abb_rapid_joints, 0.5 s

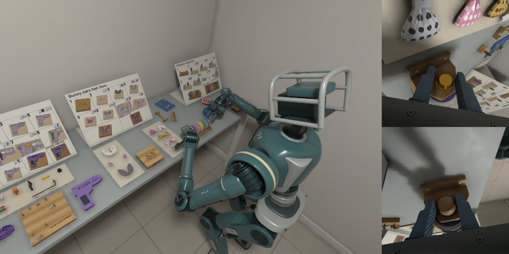R joints 44 30 -30 86 -102 94 122, 514 -147 49, -1 59 -81, -100 -1 0, 33. L joints 29 27 -38 113 -143 65 127, 514 50 46, 58 -52 -63, 74 0 68, 33. Torso joints 325. Base. Camera -55 721 894, 47 -58 -67, -70 -70 11
T_ROB_R: MoveAbsJ [44.0,30.4,-29.7,85.8,-101.8,94.4,122.2], vmax, fine, tool0;
T_ROB_R: g_MoveTo 32.9;
T_ROB_L: MoveAbsJ [29.5,27.1,-38.3,112.6,-143.1,64.5,126.7], vmax, fine, tool0;
T_ROB_L: g_MoveTo 32.9;
Set_torso [325.0];
Set_base [0.0,0.0,0.0];

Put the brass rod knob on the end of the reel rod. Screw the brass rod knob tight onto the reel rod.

T_ROB_R: MoveAbsJ [14.7,38.1,-20.7,113.9,-124.0,50.2,101.2], vmax, fine, tool0;
T_ROB_R: g_MoveTo 18.2;
T_ROB_L: MoveAbsJ [46.9,18.4,-36.2,87.6,-114.8,92.9,132.1], vmax, fine, tool0;
T_ROB_L: g_MoveTo 18.9;
Set_base [0.0,0.2,0.0];
